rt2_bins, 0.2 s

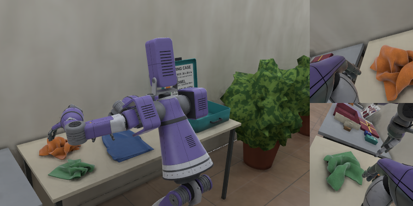R 347 249 161, 0 0 -100, 47 88 0, 96, tips 15 -12 123, 21 106 124, 4 107 125, -13 107 122. L 497 449 162, 0 0 -100, -79 -62 0, 96, tips 15 12 123, 21 -105 124, 4 -106 125, -13 -106 122. Base. Camera -972 944 922, 73 -60 -33, -63 -78 3

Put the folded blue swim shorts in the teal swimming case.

0 142 102 124 128 128 109 0 128 129 129 128 127 129 128 127 128 128 127 128 131 104 124 128 128 114 1 128 127 128 128 129 128 128 130 128 128 130 128 128 128 128
